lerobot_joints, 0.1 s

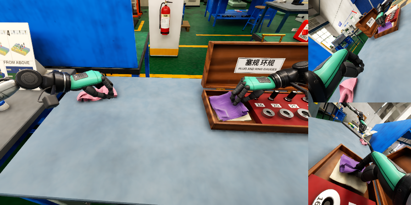R joints 82 42 -78 33 143 -93 -103, 580 -300 49, 1 41 -91, 0 91 41, 0, tips 15 34 125, 25 48 125, 7 51 125, -10 43 56, -22 42 51. L joints 44 76 -40 114 105 -34 -32, 517 204 111, 27 -31 -91, -59 70 -41, 0, tips 17 -44 123, 24 -53 125, 6 -50 125, -10 -41 61, -21 -40 55. Torso joints 228. Base. Head 4 36. Camera 149 6 443, 72 6 -70, 7 -100 -1
{"right_j1.pos": 81.5, "right_j2.pos": 41.7, "right_j3.pos": -77.7, "right_j4.pos": 32.8, "right_j5.pos": 142.6, "right_j6.pos": -93.2, "right_j7.pos": -103.3, "right_grip.pos": 0, "right_thumb_x.pos": 14.7, "right_thumb_y.pos": 34.5, "right_thumb_z.pos": 125.0, "right_index_x.pos": 24.8, "right_index_y.pos": 48.2, "right_index_z.pos": 125.1, "right_middle_x.pos": 7.4, "right_middle_y.pos": 51.3, "right_middle_z.pos": 125.4, "right_ring_x.pos": -10.1, "right_ring_y.pos": 42.6, "right_ring_z.pos": 55.9, "right_little_x.pos": -21.8, "right_little_y.pos": 41.5, "right_little_z.pos": 51.1, "left_j1.pos": 44.1, "left_j2.pos": 75.6, "left_j3.pos": -40.4, "left_j4.pos": 113.7, "left_j5.pos": 105.1, "left_j6.pos": -34.2, "left_j7.pos": -31.7, "left_grip.pos": 0, "left_thumb_x.pos": 16.5, "left_thumb_y.pos": -43.8, "left_thumb_z.pos": 123.3, "left_index_x.pos": 23.8, "left_index_y.pos": -53.3, "left_index_z.pos": 125.1, "left_middle_x.pos": 5.7, "left_middle_y.pos": -49.8, "left_middle_z.pos": 124.8, "left_ring_x.pos": -9.7, "left_ring_y.pos": -41.4, "left_ring_z.pos": 60.5, "left_little_x.pos": -21.2, "left_little_y.pos": -40.5, "left_little_z.pos": 54.6, "t1.pos": 228.5, "forward.pos": 0.0, "left.pos": 0.0, "turn_left.pos": 0.0, "pan.pos": 4.0, "tilt.pos": 36.0}

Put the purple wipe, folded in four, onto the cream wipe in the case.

{"right_j1.pos": 81.5, "right_j2.pos": 41.2, "right_j3.pos": -77.6, "right_j4.pos": 31.6, "right_j5.pos": 142.6, "right_j6.pos": -93.8, "right_j7.pos": -103.8, "right_grip.pos": 0, "right_thumb_x.pos": 17.4, "right_thumb_y.pos": 55.2, "right_thumb_z.pos": 118.0, "right_index_x.pos": 21.2, "right_index_y.pos": 39.0, "right_index_z.pos": 121.7, "right_middle_x.pos": 5.7, "right_middle_y.pos": 42.5, "right_middle_z.pos": 120.5, "right_ring_x.pos": -10.2, "right_ring_y.pos": 42.5, "right_ring_z.pos": 55.9, "right_little_x.pos": -21.4, "right_little_y.pos": 41.5, "right_little_z.pos": 51.1, "left_j1.pos": 44.1, "left_j2.pos": 75.6, "left_j3.pos": -40.4, "left_j4.pos": 113.7, "left_j5.pos": 105.1, "left_j6.pos": -34.2, "left_j7.pos": -31.8, "left_grip.pos": 0, "left_thumb_x.pos": 17.3, "left_thumb_y.pos": -46.2, "left_thumb_z.pos": 122.5, "left_index_x.pos": 23.5, "left_index_y.pos": -51.6, "left_index_z.pos": 124.7, "left_middle_x.pos": 5.6, "left_middle_y.pos": -48.1, "left_middle_z.pos": 123.9, "left_ring_x.pos": -9.8, "left_ring_y.pos": -41.4, "left_ring_z.pos": 60.6, "left_little_x.pos": -21.5, "left_little_y.pos": -40.5, "left_little_z.pos": 54.7, "t1.pos": 228.5, "forward.pos": 0.0, "left.pos": 0.2, "turn_left.pos": 0.0, "pan.pos": 4.0, "tilt.pos": 35.9}
